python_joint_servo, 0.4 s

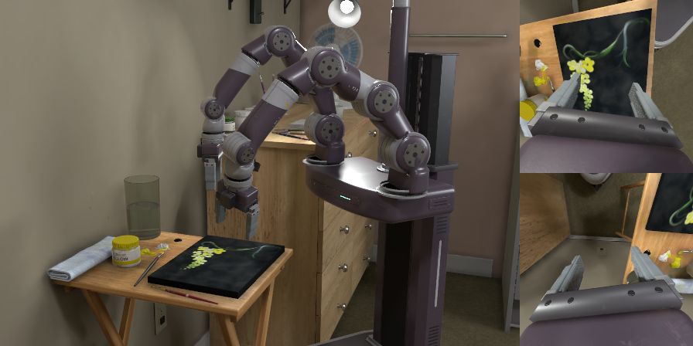R joints 11 11 24 106 0 38 21, 403 -258 829, 0 0 -100, 54 84 0, 85. L joints -10 33 14 92 27 45 16, 466 47 795, -8 -31 -95, -46 85 -24, 88. Torso joints 556. Camera 1033 1349 1278, -43 -87 -24, -90 44 0
right.servo_j([0.198, 0.200, 0.422, 1.846, -0.003, 0.671, 0.373])
right.gripper.move(0.085)
left.servo_j([-0.169, 0.582, 0.248, 1.614, 0.471, 0.780, 0.285])
left.gripper.move(0.088)
torso.move(0.556)

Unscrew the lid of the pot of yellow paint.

right.servo_j([0.163, 0.245, 0.409, 1.792, -0.003, 0.698, 0.713])
left.servo_j([-0.114, 0.695, 0.237, 1.498, 0.699, 0.838, 0.323])
